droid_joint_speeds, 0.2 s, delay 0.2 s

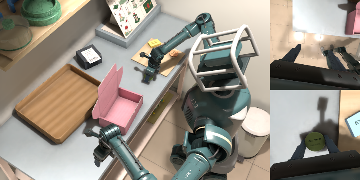R joints 89 79 -120 115 65 -56 56, 383 -390 867, 20 -5 -98, -19 -98 1, 57. L joints 132 64 -122 112 105 -80 18, 433 293 1116, 16 -8 -98, -43 -90 0, 86. Torso joints 447. Base. Camera 194 867 2290, 13 -62 -77, -97 -23 1

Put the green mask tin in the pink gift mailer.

[0.22, 0.17, 0.22, 0.22, 0.22, -0.40, -0.14, 0.53, 0.00, 0.01, 0.00, 0.01, 0.00, 0.00, 0.00, 0.22, 0.000, 0.000, 0.000, 0.00]
